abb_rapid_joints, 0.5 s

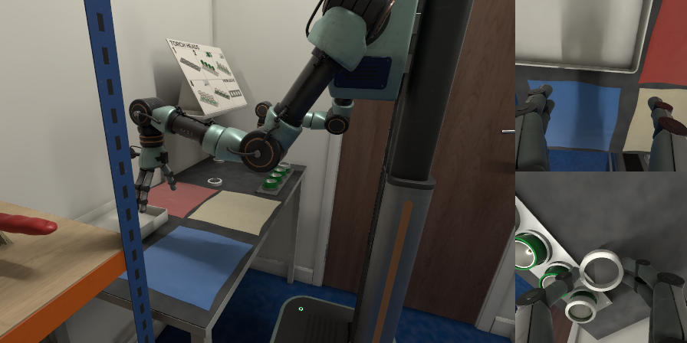R joints 0 24 99 24 -99 38, 420 -361 822, 0 0 -100, 82 -57 0, 54, tips 0 -36 145, 12 35 147, -12 35 147. L joints 25 0 82 0 -106 90, 544 237 875, 0 0 -100, 0 -100 0, 126, tips 0 75 145, 12 -74 147, -12 -74 147. Torso joints 780. Base. Camera 58 830 1216, 29 -89 -34, -95 -32 3
T_ROB_R: MoveAbsJ [0.3,24.0,99.2,24.1,-98.6,38.3], vmax, fine, tool0;
T_ROB_R: g_MoveTo 54.3;
T_ROB_R: Set_thumb [0.0,-36.3,145.2];
T_ROB_R: Set_index [11.5,34.7,146.6];
T_ROB_R: Set_middle [-11.5,35.5,146.5];
T_ROB_L: MoveAbsJ [24.7,0.0,81.6,0.0,-106.4,90.0], vmax, fine, tool0;
T_ROB_L: g_MoveTo 126.1;
T_ROB_L: Set_thumb [0.0,75.2,145.4];
T_ROB_L: Set_index [11.5,-74.1,146.5];
T_ROB_L: Set_middle [-11.5,-74.1,146.5];
Set_torso [780.0];
Set_base [0.0,0.0,0.0];

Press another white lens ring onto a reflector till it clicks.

T_ROB_R: MoveAbsJ [-7.3,26.9,107.6,27.0,-98.5,24.5], vmax, fine, tool0;
T_ROB_R: g_MoveTo 39.7;
T_ROB_R: Set_thumb [0.0,-28.4,143.8];
T_ROB_R: Set_index [11.5,29.3,145.8];
T_ROB_R: Set_middle [-11.5,29.3,145.5];
